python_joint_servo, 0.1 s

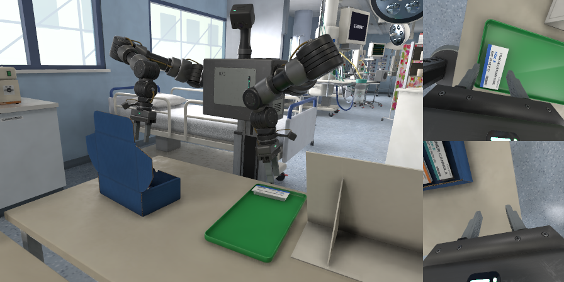R joints 114 36 -119 128 -67 -3 -2, 465 -248 146, 17 0 -98, 1 -100 0, 52. L joints 108 31 -129 141 -72 -7 111, 346 308 80, -3 24 -97, 99 13 0, 60. Torso joints 710. Base. Camera 1231 667 459, -78 -56 -27, -58 81 2
right.servo_j([1.992, 0.626, -2.074, 2.227, -1.170, -0.053, -0.040])
right.gripper.move(0.052)
left.servo_j([1.880, 0.539, -2.254, 2.457, -1.260, -0.126, 1.935])
left.gripper.move(0.060)
torso.move(0.710)
base.move(0.000, 0.000, 0.000)

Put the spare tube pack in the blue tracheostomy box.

right.servo_j([1.991, 0.625, -2.074, 2.226, -1.170, -0.053, -0.040])
left.servo_j([1.820, 0.511, -2.262, 2.412, -1.259, -0.168, 1.932])
left.gripper.move(0.067)
